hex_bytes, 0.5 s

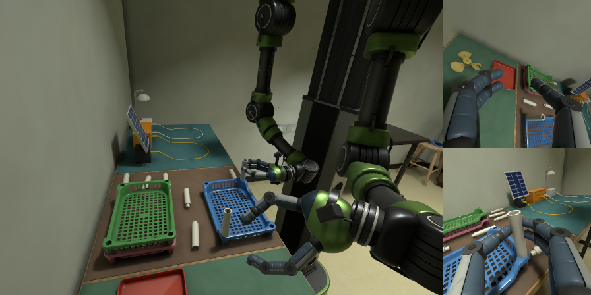R 127 428 754, -94 5 35, 35 5 94, 14, tips 0 -16 144, 12 15 146, -12 16 146. L 73 279 262, -89 45 5, -21 -50 84, 46, tips 0 32 145, 12 -31 147, -12 -31 147. Base. Camera 538, 3 42 91, 100 -7 0

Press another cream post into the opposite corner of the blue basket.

78D808806800800800FFF8006EC8878008D78638008EF8687FF8047FC800800800A2C800800800800800800800800800800800800
